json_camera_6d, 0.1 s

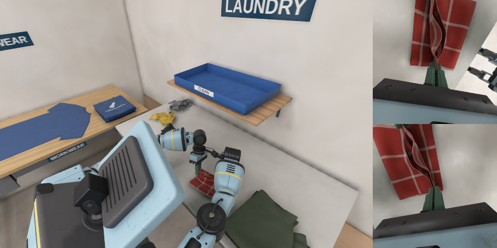R 199 293 957, -2 73 69, 57 -56 61, 2. L 64 268 1016, -3 95 31, -59 23 -77, 3. Base. Camera 860, -6 -80 -59
{"right": {"position": [0.199, 0.293, 0.957], "rotation": [-0.824, -0.399, 0.402, 0.566, -0.559, 0.605], "gripper": 0.002}, "left": {"position": [0.064, 0.268, 1.016], "rotation": [0.806, 0.201, -0.557, -0.591, 0.232, -0.772], "gripper": 0.003}, "base": [0.000, 0.000, 0.000]}

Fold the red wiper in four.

{"right": {"position": [0.197, 0.296, 0.954], "rotation": [-0.824, -0.399, 0.401, 0.566, -0.558, 0.607], "gripper": 0.001}, "left": {"position": [0.062, 0.270, 1.013], "rotation": [0.806, 0.200, -0.557, -0.591, 0.230, -0.773], "gripper": 0.000}, "base": [0.003, 0.001, 0.001]}
